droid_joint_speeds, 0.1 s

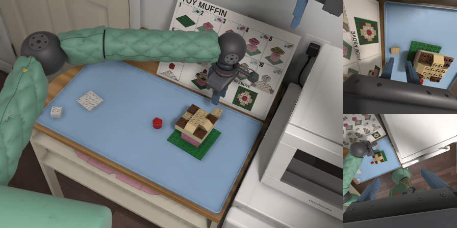R joints 3 137 29 94 143 -109 53, 519 -429 581, 0 0 -100, -48 -88 0, 110. L joints 103 1 -91 82 103 -91 -36, 722 -274 117, -1 1 -100, -89 45 1, 32. Torso joints 446. Camera -105 -216 1079, 60 6 -79, 17 -98 5

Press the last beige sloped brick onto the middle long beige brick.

[0.00, 0.00, 0.00, 0.00, 0.00, 0.00, 0.00, 0.00, -0.12, -0.04, -0.09, -0.08, -0.10, 0.13, 0.48, 0.72, -0.001]
